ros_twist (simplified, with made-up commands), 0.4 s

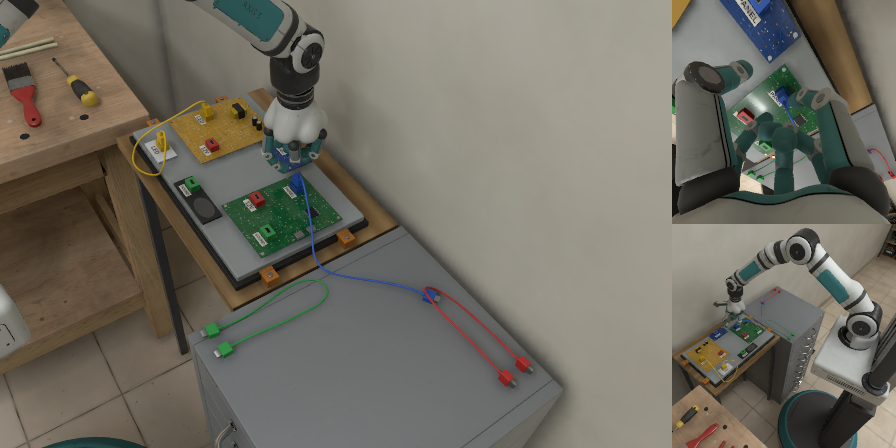R 682 25 101, 6 2 -100, -19 -98 -3, 55, tips 0 -66 147, 22 -7 147, -9 -15 110, 14 -19 86, -22 -6 147. Base. Camera 124 -575 853, 50 44 -74, 71 -70 6

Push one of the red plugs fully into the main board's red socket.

twist: {linear: {x: -0.008, y: -0.072, z: 0.093}, angular: {x: -0.23, y: -0.11, z: 1.12}}
gripper: {position: 0.056}
thumb: {thumb_x: 0.000, thumb_y: 0.000, thumb_z: 0.000}
index: {index_x: 0.000, index_y: 0.000, index_z: 0.000}
middle: {middle_x: -0.001, middle_y: 0.001, middle_z: -0.003}
ring: {ring_x: 0.000, ring_y: 0.000, ring_z: 0.000}
little: {little_x: 0.000, little_y: 0.000, little_z: 0.000}
cmd_vel: {linear: {x: 0.000, y: 0.000}, angular: {z: 0.000}}
